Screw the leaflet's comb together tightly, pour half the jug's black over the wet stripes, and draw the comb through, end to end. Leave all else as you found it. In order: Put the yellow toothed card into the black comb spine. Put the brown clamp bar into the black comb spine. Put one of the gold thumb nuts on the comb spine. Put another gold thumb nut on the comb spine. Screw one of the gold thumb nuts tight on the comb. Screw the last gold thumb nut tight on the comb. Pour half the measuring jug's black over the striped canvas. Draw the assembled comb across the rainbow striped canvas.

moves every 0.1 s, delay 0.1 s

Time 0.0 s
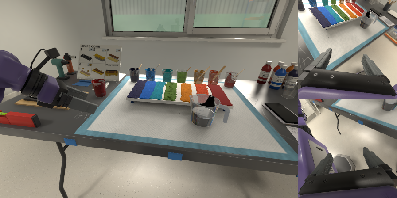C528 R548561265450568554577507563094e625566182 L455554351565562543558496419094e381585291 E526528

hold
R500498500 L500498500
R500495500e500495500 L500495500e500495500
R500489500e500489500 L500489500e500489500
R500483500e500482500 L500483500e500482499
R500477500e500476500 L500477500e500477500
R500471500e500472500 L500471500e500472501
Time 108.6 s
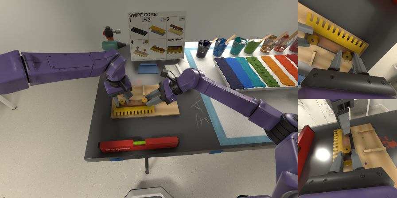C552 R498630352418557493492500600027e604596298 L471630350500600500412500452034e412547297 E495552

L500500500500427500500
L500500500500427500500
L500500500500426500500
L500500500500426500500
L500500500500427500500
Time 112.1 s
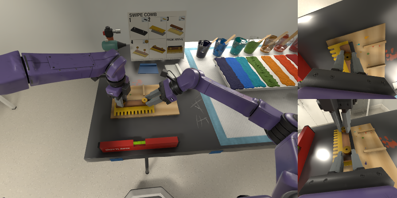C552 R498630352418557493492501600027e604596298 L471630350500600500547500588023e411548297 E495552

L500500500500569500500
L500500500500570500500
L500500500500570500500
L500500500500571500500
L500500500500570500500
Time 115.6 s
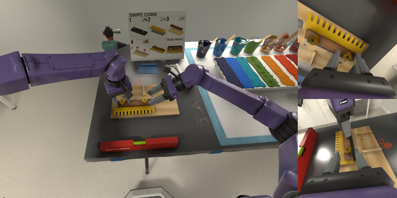C552 R502624353418557493492500600046e606594297 L471630350500600500411500455046e411548297 E495552

R517472499500501500500 L507492500500433500500
R520477495500503500500 L507492501500431500500
R523482491500506500500 L507493501500430500500
R526486488500508500500e525495475 L506493500500430500500
R527487487500508500500e525494473 L506494500500430500500
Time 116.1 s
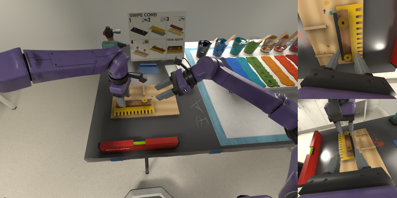C552 R510614351418557497497500600046e612588293 L474627350500600500487500401046e413546297 E495552

R528489487500508500500 L506495500500430500500
R528489487500508500500 L507497501500430500500
R528489486500509500500 L507498501500430500500
R528489486500509500500 L507498501500430500500e507497501
R528489486500508500500 L506499500500431500500e507497501
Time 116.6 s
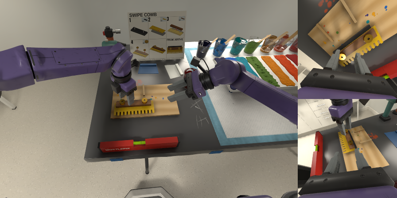C552 R522609345419557508510500600046e622584281 L477625351500600500578500438046e415546298 E495552

R528489486500508500500 L506499500500431500500
R528489487500508500500 L506501500500430500500
R528489487500508500500 L506502501500430500500
R528488487500508500500 L507503501500430500500
R528489486499508500500 L507504501500430500500
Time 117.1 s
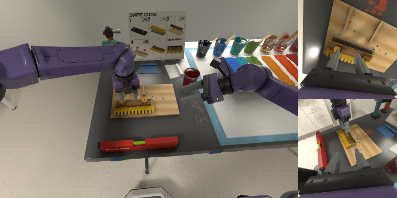C552 R534604340420557518522499598046e630577266 L479625351500600500594500534046e418545299 E495552

R528489486499509500500 L507504501500430500500
R528489486500509500500 L506505501500431500500
R528489487500509500500 L506506500500432500500
R528489487500508500500 L506509500500437500500
R529489486500508500500 L504516500500455500500
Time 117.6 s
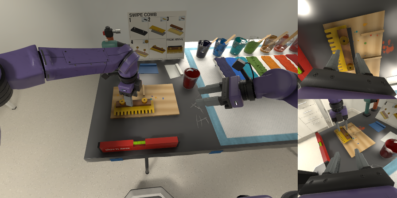C552 R546599334423557529535500594046e633567249 L482627351500600500521500598046e420546300 E495552

R527489487500508500500e496480461 L502521500
R519492491 L500518500
hold
R503499499
hold
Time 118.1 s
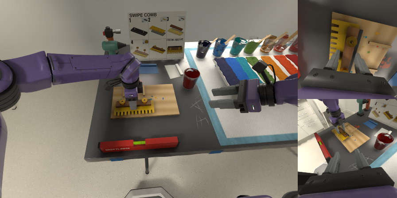C552 R554596330426557535543500590046e632560236 L483634351500600500492500600046e422550302 E495552

hold
hold
L500500500500500500460
L500500500500500500460
L500500500500500500465
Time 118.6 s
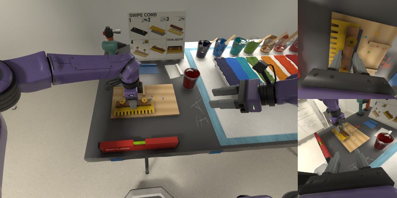C552 R554596330426557535543500591046e632560235 L483634351500600500492500600027e422550301 E495552

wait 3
L500492500
L500477500
L500462500
L499454499
L497454497e496476488
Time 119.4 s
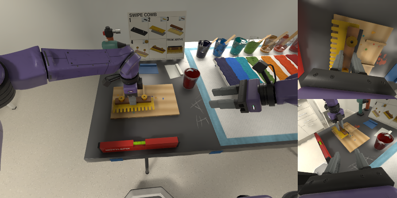C552 R554596330426557535542500591046e632560235 L483626351500600500492500600027e421547300 E495552

L492457496500500498500e490477486
L484461492500500493500
L473465488501500485500
L463468484502500478500
L455471481502500475500
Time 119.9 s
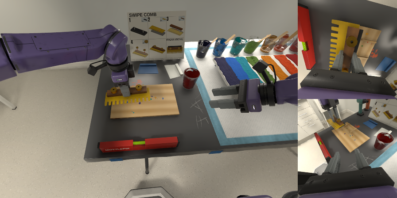C552 R554596330426557535542500591046e632560235 L477609348510599501492500600027e412539294 E495552

L451473479502500474500
L450474478502500474500
L451474477502500474500
L450474477502500473500
L449473478502500473500
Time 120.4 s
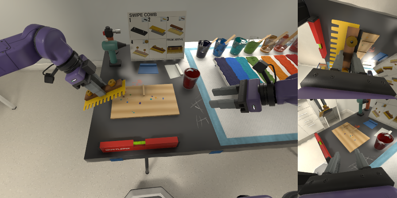C552 R554596330426557535542500591046e632560235 L457598340547588504492500600027e382547273 E495552

L449473478502500473500
L449473478502500474500
L449472478502500474500
L457476482502500478500
L473485489501500486500
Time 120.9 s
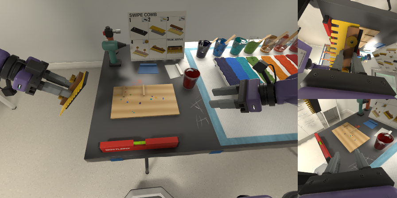C552 R554596330426557535542500591046e632560235 L435586331576564507491500600027e368561250 E495552

L488494495
hold
hold
hold
B500500499
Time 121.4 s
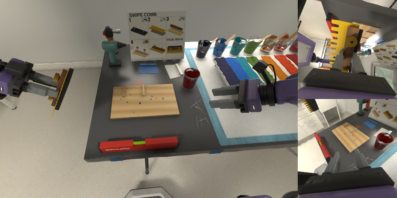C552 R554596330426557535542500591046e632560235 L431584329581558507491500600027e366565244 E495552

B500500496
B500500489
B500500480
R501500499 L501499500 B500500472
B500500464
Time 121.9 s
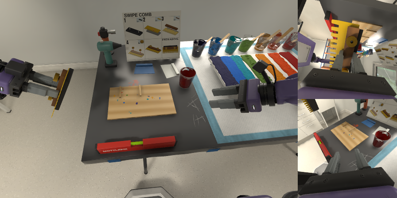C552 R554596330426557535542500591046e632560237 L431584329581558507491500600027e366565243 E495552

L501499500 B500500457
L501499500500501500500 B500500450
B500500444
R501500500500501500500 L501499500 B500500438
B500500433
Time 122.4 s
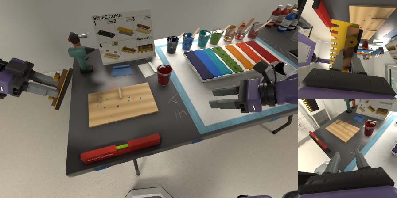C552 R555596330426557535543500591046e632560238 L431584329581558507492500600027e366565241 E495552

R501500499 B500500428
L501499500 B500500424
B500500421
B500500419
B500500417
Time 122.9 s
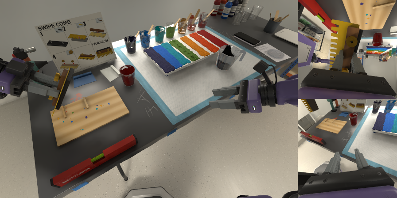C552 R555596329426557536543500590046e632560238 L431584329581558506492500600027e366565241 E495552

B500500415
B500500414
B500500415
B500500417
B500500419
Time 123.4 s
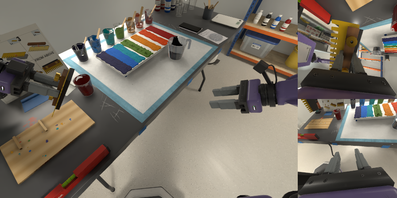C552 R555596329426557536543500590046e632560238 L431584329581558506492500600027e366565241 E495552

B500500422
B500500426
B500500430
B500500435
B500500441
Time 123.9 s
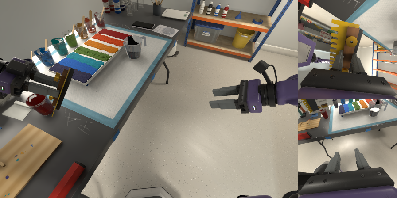C552 R555596329426557536543500590046e632560238 L431584329581558506492500600027e366565241 E495552

B500500447
L499499499 B500500454
B500500461
B500500469
R499499500 B500500476
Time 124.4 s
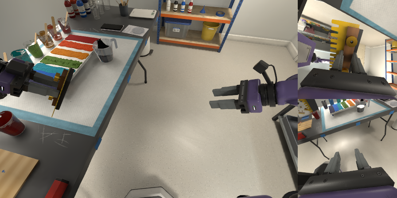C552 R555596329426557536543500590046e632560236 L431584329581558506492500600027e366565243 E495552

L499500499 B500500484
R499500501500499500500 L499500499500499499500 B500500492
R499500500 B502500498
B508500501
B516500501
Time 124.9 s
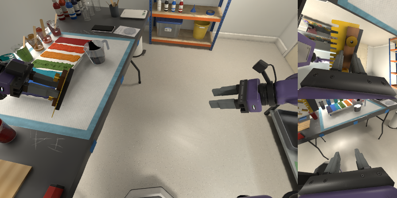C552 R554596330426557535543500590046e632560235 L431584329582557507491500600027e366565244 E495552

R500501502 B524500500
B531500500
B538500500
B545500500
B551500500
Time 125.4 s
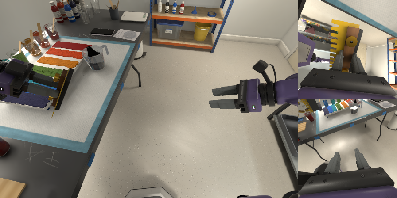C552 R554596330426557535543500590046e632561233 L431584329582557507491500600027e367565242 E495552

B556500500
B561500500
B565500500
B568500500
B571500500
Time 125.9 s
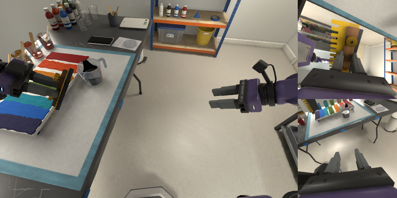C552 R554596330426557535543500590046e633561232 L431584329582557507491500600027e367565241 E495552

B573500500
B573500500
B573500500
B572500500
B570500500
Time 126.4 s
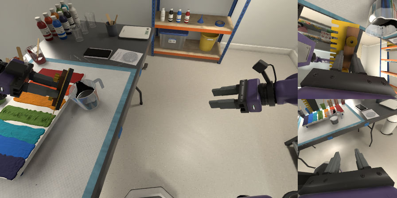C552 R554596330426557535543500591046e633561231 L431584329582557507491500600027e367565240 E495552

B567500500
B564500500
B560500500
B556500500
B550500499
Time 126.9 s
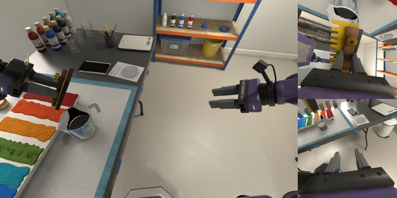C552 R554596330426557535542500591046e633560232 L431584329582557507491500600027e367565241 E495552

B544500499
L500498498 B537500500
B530500500
B523500500
B515500500
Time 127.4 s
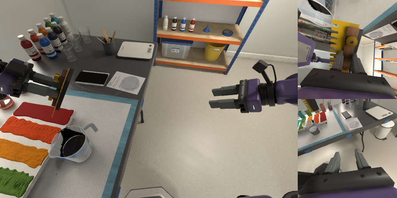C552 R554596330426558535542500591046e632560234 L431584329582557507491500600027e367565242 E495552

B507500500
B502500503
B500500510
B499500521
R499500501 B500500531
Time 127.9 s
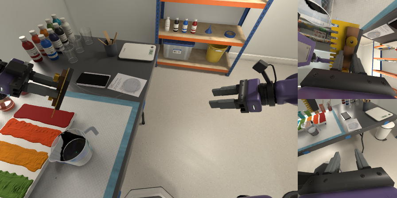C552 R554596330426557535543500591046e632561234 L431584329582557507491500600027e366565245 E495552

L498500500 B500500540
B500500548
L499499499 B500500555
R499500499 B500500562
R499500500 L499499499 B500500568
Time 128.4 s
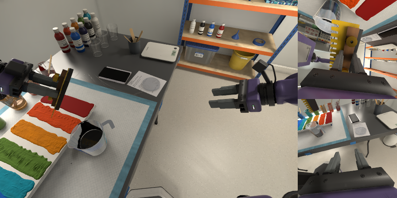C552 R554596330426557535542500591046e633561232 L430584329582557507491500600027e367565247 E495552

B500500574
B500500578
B500500581
L500499499 B500500582
B500500583
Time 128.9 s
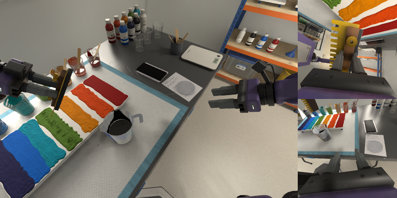C552 R554596330426557535542500591046e633561232 L430584329582557507491500600027e367565248 E495552

B500500583
B500500581
B500500578
B500500574
B500500569
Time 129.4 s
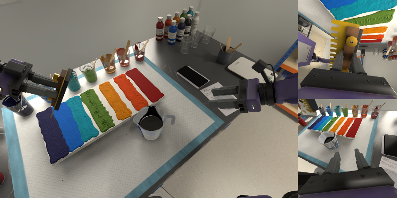C552 R554596330426557535542500591046e633561232 L430584328582557507491500600027e367565247 E495552

B500500562
B500500555
L501499500 B500500548
B500500540
B500500530
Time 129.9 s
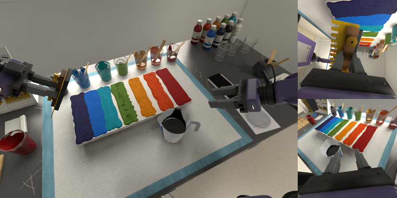C552 R554596330426557535542500591046e633561234 L430584329582557507491500600027e367565246 E495552

R501500499 L501499500 B500500520
B500500511
R502500499 L502499501
hold
hold
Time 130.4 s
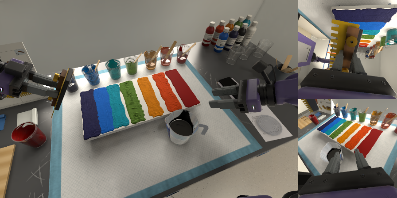C552 R554596330426557535543500591046e632561235 L431584329582557507491500600027e366565244 E495552

hold
hold
R504507490500496501494 L494503497512506502500
R508515481500492501500 L488507495524512504500
R510520474501489502500 L483510493532516506500
R511521472501488502500 L482511492535518507500
